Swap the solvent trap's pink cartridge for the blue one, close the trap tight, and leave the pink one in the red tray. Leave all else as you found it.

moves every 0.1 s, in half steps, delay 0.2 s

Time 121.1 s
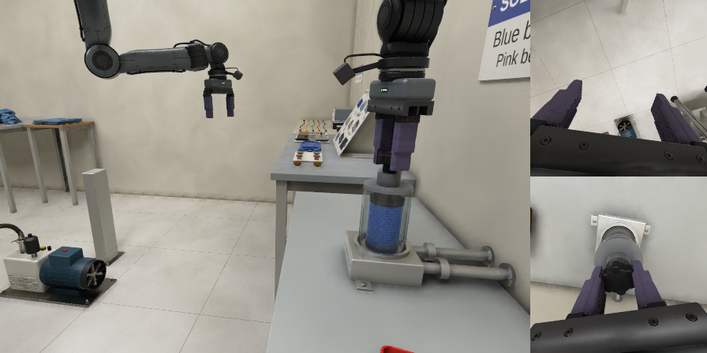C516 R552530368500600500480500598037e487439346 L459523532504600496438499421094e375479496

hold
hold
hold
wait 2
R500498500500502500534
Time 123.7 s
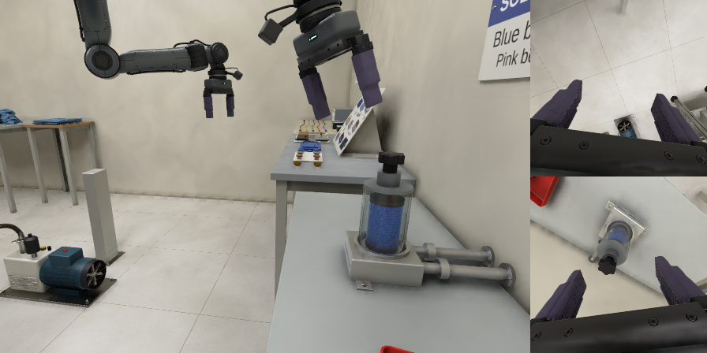C516 R534508371533594495447523581094e473412317 L458523532504600496438499421094e375479496

hold
hold
hold
hold
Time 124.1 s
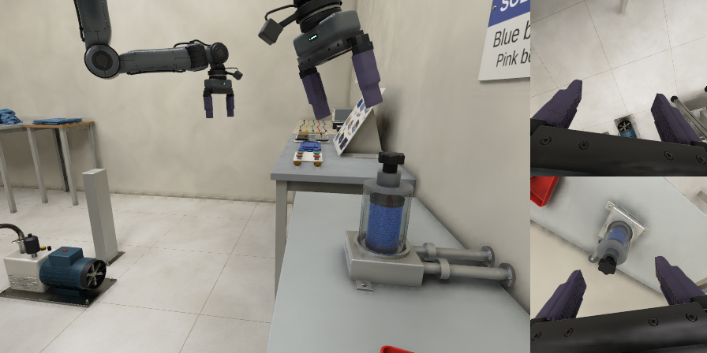C516 R534508371533594495447523581094e473412317 L458523532504600496438499421094e375479496

done
